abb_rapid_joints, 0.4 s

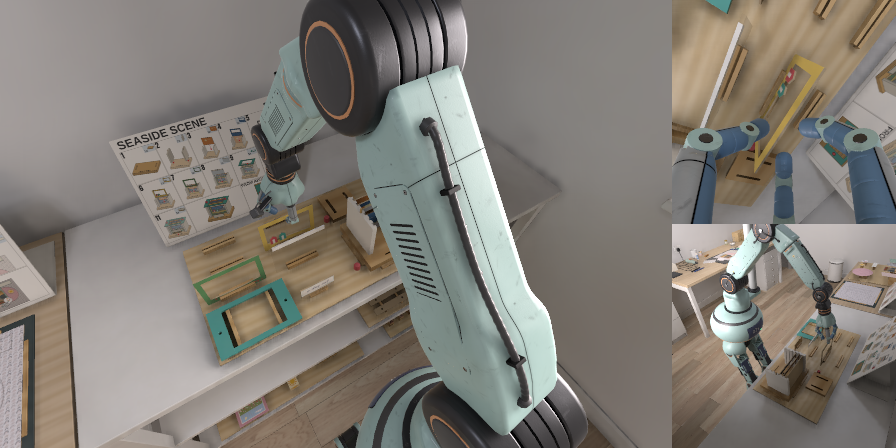R joints -3 32 103 -2 29 5, 541 29 147, 19 0 -98, 98 0 19, 34, tips 0 -25 146, 22 12 146, -22 13 146. Torso joints 311. Base. Head -30 52. Camera 34 173 756, 53 -30 -79, -50 -87 0
MoveAbsJ [-3.3,32.1,102.9,-1.8,29.2,5.1], vmax, fine, tool0;
g_MoveTo 34.3;
Set_thumb [0.0,-24.6,146.5];
Set_index [22.1,12.4,146.1];
Set_middle [-22.1,12.6,146.3];
Set_torso [310.8];
Set_base [0.0,0.0,0.0];
Set_head [-29.7,52.4];

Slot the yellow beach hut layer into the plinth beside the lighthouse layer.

MoveAbsJ [-3.2,34.4,103.4,-1.7,26.3,4.4], vmax, fine, tool0;
g_MoveTo 44.5;
Set_thumb [0.0,-30.6,146.5];
Set_index [26.1,15.4,146.1];
Set_middle [-26.1,14.6,146.3];
Set_base [0.0,-0.1,0.0];
